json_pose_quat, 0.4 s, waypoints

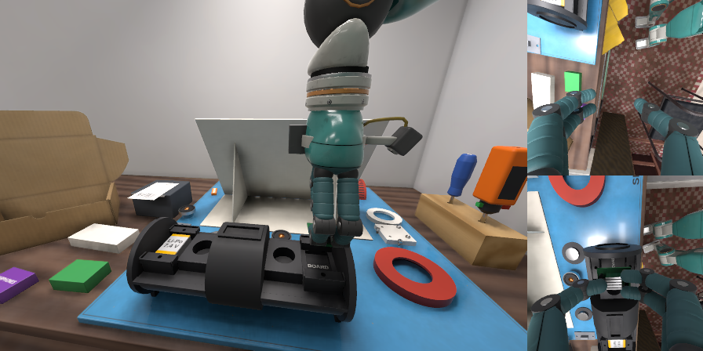R 384 -121 940, -1 -1 -100, -96 28 0, 16, tips 0 -19 129, 12 15 131, -12 14 130. L 359 260 984, 0 0 -100, -99 15 0, 53, tips 0 36 146, 12 -35 146, -12 -34 147. Base. Head -9 19. Camera 201 -15 1083, 93 -15 -32, -16 -99 0
{"right": {"position": [0.384, -0.121, 0.940], "rotation": [0.006, 0.601, -0.799, 0.002], "gripper": 0.016, "thumb": [0.000, -0.019, 0.129], "index": [0.012, 0.015, 0.131], "middle": [-0.012, 0.014, 0.130]}, "left": {"position": [0.359, 0.260, 0.984], "rotation": [0.001, 0.650, -0.760, -0.002], "gripper": 0.053, "thumb": [0.000, 0.036, 0.146], "index": [0.012, -0.035, 0.146], "middle": [-0.012, -0.034, 0.147]}, "base": [0.000, 0.000, 0.000], "head": [-0.164, 0.329]}

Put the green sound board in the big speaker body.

{"right": {"position": [0.385, -0.121, 0.913], "rotation": [0.004, 0.601, -0.799, 0.002], "gripper": 0.001, "thumb": [0.000, -0.016, 0.127], "index": [0.012, 0.012, 0.130], "middle": [-0.012, 0.013, 0.129]}, "left": {"position": [0.359, 0.260, 0.985], "thumb": [0.000, 0.035, 0.146], "index": [0.012, -0.034, 0.146]}}
